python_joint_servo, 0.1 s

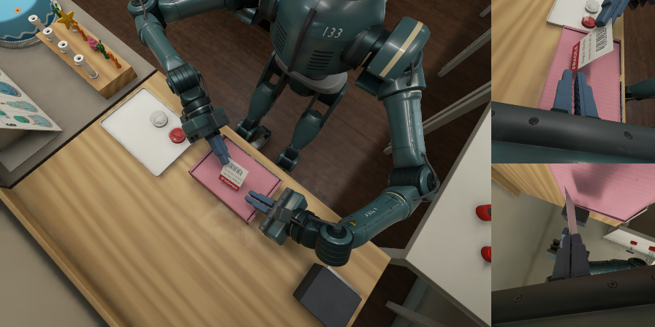R joints 80 40 -75 109 -95 38 -38, 498 21 170, 34 82 -46, -84 4 -55, 0. L joints 69 44 -53 81 -60 77 -60, 534 131 156, 1 -85 -53, -100 1 -3, 6. Torso joints 335. Base. Camera 626 155 698, -27 -16 -95, -59 81 3
right.servo_j([1.393, 0.705, -1.305, 1.909, -1.651, 0.658, -0.659])
right.gripper.move(0.000)
left.servo_j([1.202, 0.763, -0.924, 1.417, -1.049, 1.336, -1.045])
left.gripper.move(0.006)
torso.move(0.335)
base.move(0.000, 0.000, 0.000)

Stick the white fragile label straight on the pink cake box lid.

right.servo_j([1.370, 0.712, -1.320, 1.928, -1.741, 0.625, -0.585])
left.gripper.move(0.008)
